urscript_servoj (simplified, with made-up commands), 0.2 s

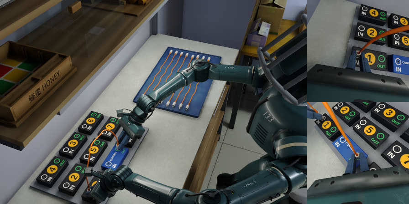R joints 86 13 -94 64 -99 45 10, 662 29 882, 48 44 -76, 70 -72 2, 13. L joints 92 38 -104 64 -93 39 16, 715 263 883, 63 -17 -76, -26 -97 1, 13. Torso joints 319. Base. Camera 397 892 1882, 11 -75 -65, -99 -14 0
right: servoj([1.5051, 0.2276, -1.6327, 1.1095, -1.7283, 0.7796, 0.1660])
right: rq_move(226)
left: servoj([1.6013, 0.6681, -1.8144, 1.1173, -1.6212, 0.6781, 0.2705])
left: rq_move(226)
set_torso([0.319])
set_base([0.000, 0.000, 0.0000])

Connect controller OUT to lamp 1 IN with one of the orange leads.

right: servoj([1.5132, 0.2519, -1.6488, 1.2069, -1.7596, 0.7900, 0.2480])
right: rq_move(255)
left: servoj([1.6199, 0.7321, -1.8351, 1.2249, -1.6661, 0.6886, 0.3327])
left: rq_move(255)
set_base([0.000, 0.000, 0.0006])
